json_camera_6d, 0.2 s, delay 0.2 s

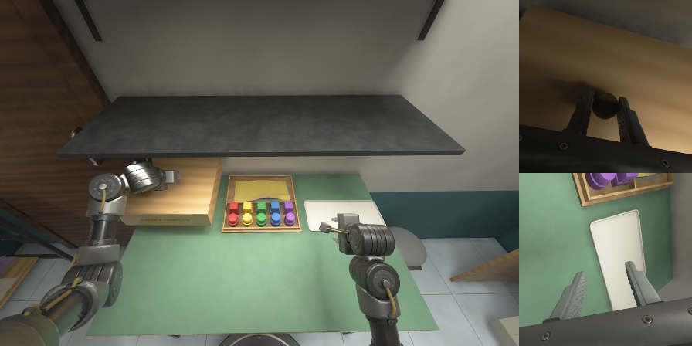R 261 192 664, 0 17 99, 0 -99 17, 52. L -341 16 764, -1 2 100, 100 -2 1, 31. Base. Head 0 46. Camera 1516, 0 -70 -72
{"right": {"position": [0.261, 0.192, 0.664], "rotation": [-1.000, -0.002, -0.001, 0.002, -0.986, 0.165], "gripper": 0.052}, "left": {"position": [-0.341, 0.016, 0.764], "rotation": [-0.015, -1.000, 0.015, 1.000, -0.015, 0.015], "gripper": 0.031}, "base": [0.000, 0.000, 0.000], "head": [0.001, 0.800]}

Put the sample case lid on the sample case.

{"right": {"position": [0.262, 0.192, 0.664], "rotation": [-1.000, -0.002, -0.001, 0.002, -0.986, 0.165], "gripper": 0.052}, "left": {"position": [-0.313, 0.016, 0.763], "rotation": [-0.015, -1.000, 0.012, 1.000, -0.015, 0.015], "gripper": 0.000}, "base": [0.000, 0.000, 0.000], "head": [0.001, 0.801]}
